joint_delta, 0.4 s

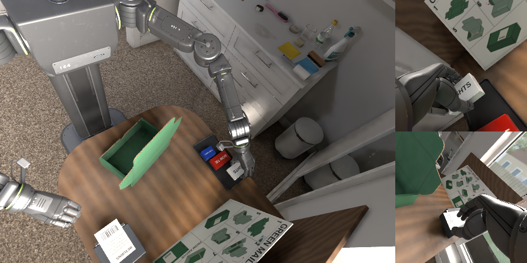R joints 89 73 -95 110 91 -32 -5, 538 -247 191, 20 16 -97, 75 61 26, 24, tips 13 21 104, 17 57 105, 4 57 105, -10 58 102, -23 60 92. L joints 91 32 -119 51 88 -32 30, 727 295 93, 5 1 -100, -100 -2 -5, 47, tips 12 -8 105, 17 -68 105, 3 -68 105, -10 -69 102, -23 -64 92. Torso joints 732. Base. Camera 747 -154 888, -26 45 -86, 60 77 22

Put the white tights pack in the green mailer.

R497500498499499504499501t500500500i500500500m500500500r500500500l500500500 L580697468859259458719485t500488499i500507499m500504499r500502500l500500500 T503 B500500500
